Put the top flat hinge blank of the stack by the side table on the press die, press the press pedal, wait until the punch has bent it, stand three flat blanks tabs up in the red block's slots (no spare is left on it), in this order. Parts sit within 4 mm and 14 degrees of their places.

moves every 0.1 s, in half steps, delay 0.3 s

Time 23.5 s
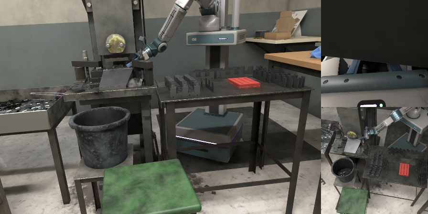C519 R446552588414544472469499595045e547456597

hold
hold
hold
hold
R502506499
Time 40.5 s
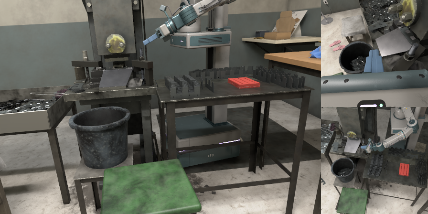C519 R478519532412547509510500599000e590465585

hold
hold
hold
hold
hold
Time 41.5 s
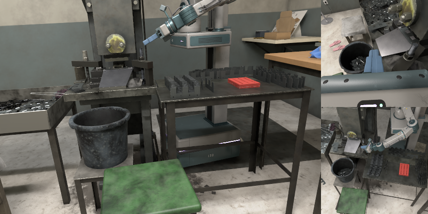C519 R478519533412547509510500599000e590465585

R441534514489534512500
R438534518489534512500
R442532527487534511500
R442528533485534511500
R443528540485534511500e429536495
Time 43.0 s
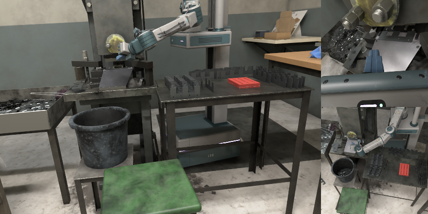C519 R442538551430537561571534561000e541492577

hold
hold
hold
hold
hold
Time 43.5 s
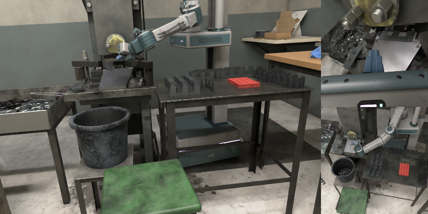C519 R442538551430537560571535561000e541492577

R495510513498506501500
R487518528497514505500
R483524537494518507500
R482526541494520509500
R483528543494522509500
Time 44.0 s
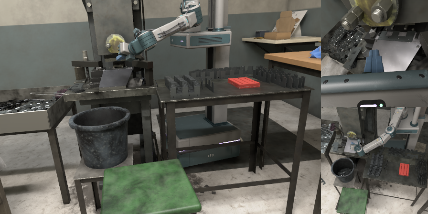C519 R442538552430537561572535560000e541492577

R482530547494522507500
R484530548497520505500e473520510
R487526546497516503500
R488524542497514503500
R491520535497512503500
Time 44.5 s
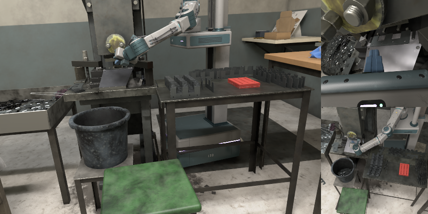C519 R437545563440536571579543544000e532496579

R495514519
R498506508500502500500
hold
hold
hold
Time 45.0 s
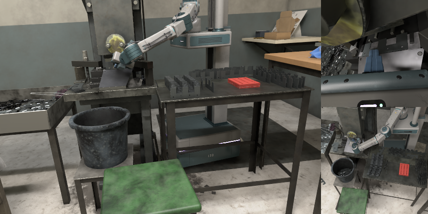C519 R435550573448536577582547534000e528500581

hold
hold
hold
hold
R497506505500502500500
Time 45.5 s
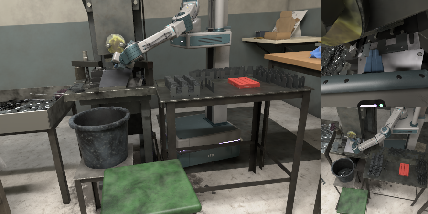C519 R435550573448536577582547534000e528500581

R495510511
R495510513
R498506510
R498504510
R498504508
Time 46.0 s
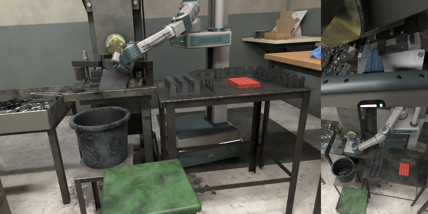C519 R434551574448536578582547533000e527500581

R499502506
R499500506
R499498504
R500494502
R502492490
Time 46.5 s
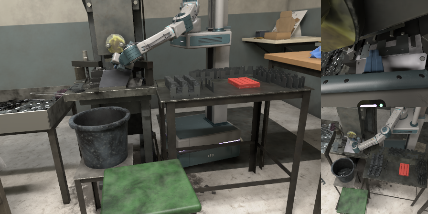C519 R434551576448536578582547533000e529500581

R503490480
R502494484
hold
hold
hold
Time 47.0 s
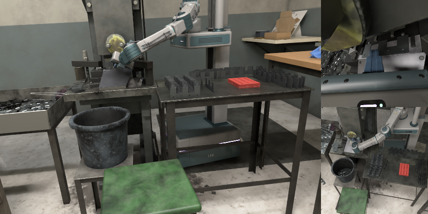C519 R434549574448536578582547533000e528499581

hold
hold
hold
hold
R500510502
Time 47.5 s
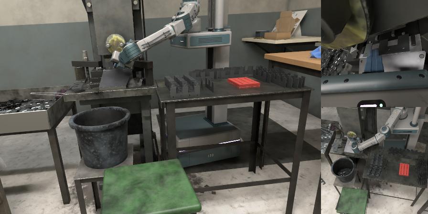C519 R434549574448536578582547533000e528499581

R499516506
R498516510
R500510510
R500506510
R500504508
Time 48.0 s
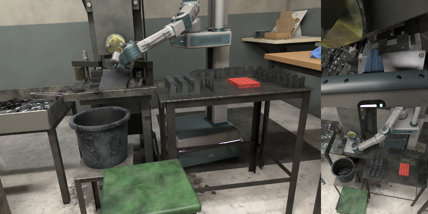C519 R434551574448536578582547533000e527500581

R500502508
R502500509
R502496509
R501494506
R500492492502502500500
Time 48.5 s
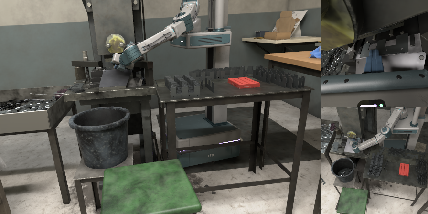C519 R434552576448536577582547533000e529500581

R501492480
R500494484
hold
hold
hold
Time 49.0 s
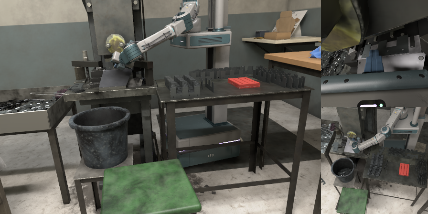C519 R434550574449535578582547533000e528499581

hold
hold
hold
hold
hold
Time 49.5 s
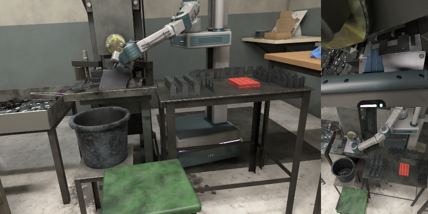C519 R434549574449535578582547533000e527499581

R506494477500492498500e511498497
R514482452501484496500e521492491
R523472433503476495500e532482485
R524466428504472491500e541474485
R528462429507468489500
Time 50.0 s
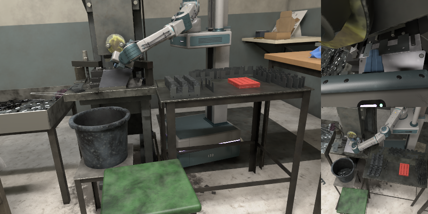C519 R434549572447536577582546534000e528499581

R531460433509466488500
R537466441511466488500
R544470447513466489500
R550474455515466489500
R552474457515466489500e579474497
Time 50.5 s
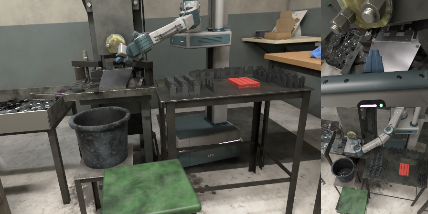C519 R441539554432537563573537557000e540493577

R554478458515468489500e577474505
R554476458513468489500e573470506
R556476464513466489500e578460509
R556472473513466491500e581452514
R558470481511466490500e584450519
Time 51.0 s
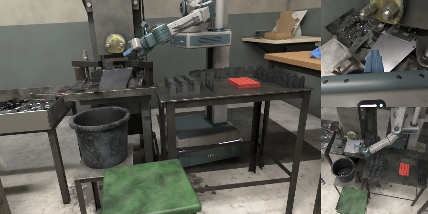C519 R453532542420538547557523579000e560486576

R559468488511466490500
R558466492511466490500
R553466493509468490500
R543478494506474491500
R530484497503482495500
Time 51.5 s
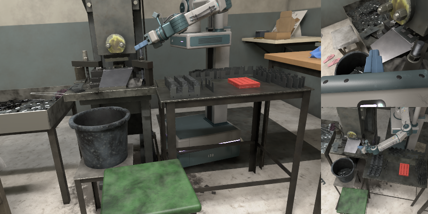C519 R469524534412542522528507596000e581475580

R515494498
hold
R498502500502500500500
hold
R500502502500500500500
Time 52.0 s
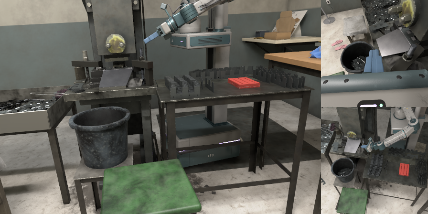C519 R479518533412547506508501600000e592462586

hold
hold
B499500503
B496500512
B492500524
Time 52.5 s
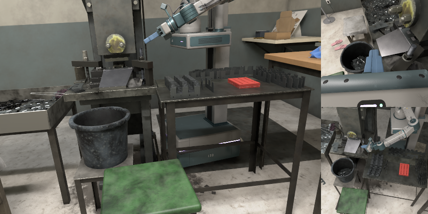C519 R479518533412547507508500600000e592463586

R504500499 B489500538
B485499548
R503502499 B482499557
B479499564
R502502501 B478499570
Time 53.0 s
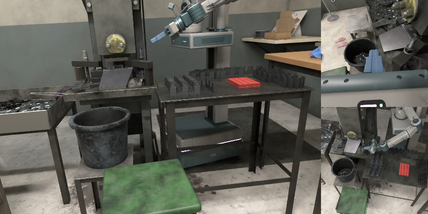C519 R487518530412547503503500600000e600463589

B476498576
R502500501 B475498580
B474498581
B475498578
B475498576
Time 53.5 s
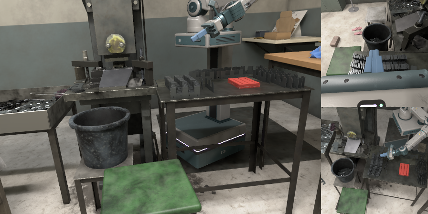C519 R538518520414547480478500598000e629463604

B477498572
B479498566
B481499558
B484499548
R497502500 B488499538
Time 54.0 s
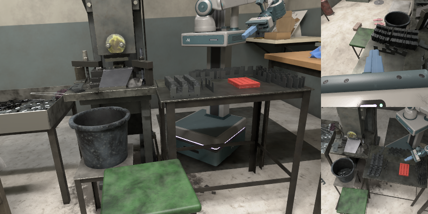C519 R596518525423547456451500587000e659463631

R496504498 B491499528
B495499516
R494502499
hold
R497502499
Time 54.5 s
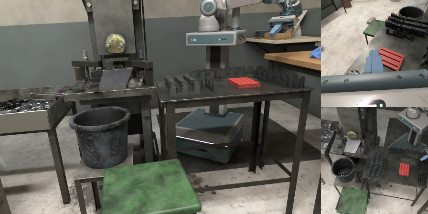C519 R627518534431547445437500578000e673463651

hold
hold
hold
hold
hold
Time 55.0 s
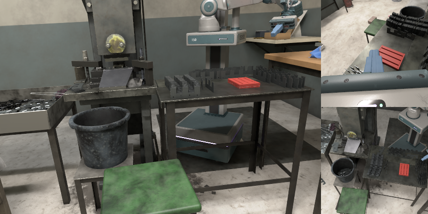C519 R629518535432547443436500577000e673463652

hold
hold
R476506510498504497500
R448510523495510496500
R422514537491514494500
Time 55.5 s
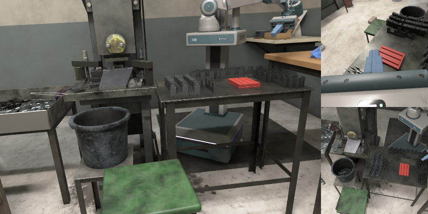C519 R629518536432547443436500577000e673463652

R407516544490516492500
R398518547489518490500e500494504
R395518547489520490500e499496498
R396518548489520490500e495496489
R396518548489518490500e493486485
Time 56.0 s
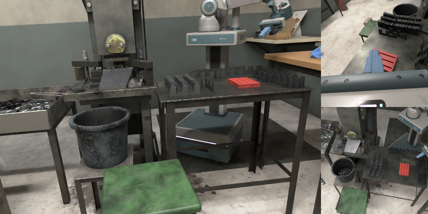C519 R615520542430547447443507582000e673461653

R396518548489518490500e490488476
R398518547489518490500
R398518547490518492500
R398518547492520491500
R400518548491520489500
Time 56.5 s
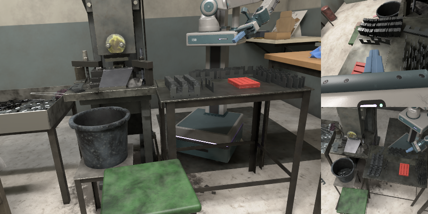C519 R589524554426549454458520588000e672460650

R400518548489518490500
R398518547489518490500
R398518547489518490500
R398520547489518490500
R399518549489518490500
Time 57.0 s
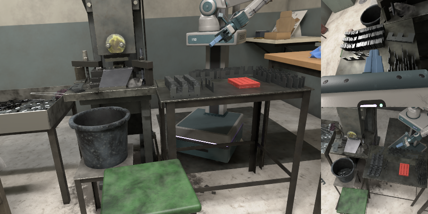C519 R560529568423552463477532592000e665455636

R398518547489518490500e405464420
R398518547489518490500e395462422
R399518549489518490500e382464428
R401518550491518489500e373458436
R414518556497512480500e348432453
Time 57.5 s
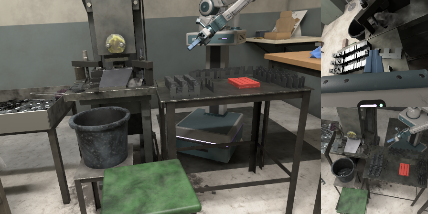C519 R535533579422555470494542591000e645448615

R435518562504504472500
R459516563508496467500
R479512558511490465500
R491510553513488464500
R493510554513488464500
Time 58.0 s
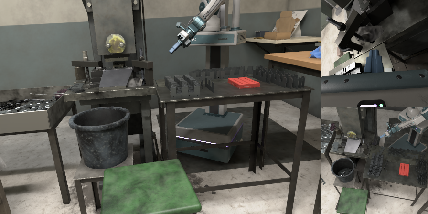C519 R509538595428566477514545588000e609434600

R493510554512490467500
R492508552510490468500
R493506542509492473500
R493504530507494481500
R499504513504496491500
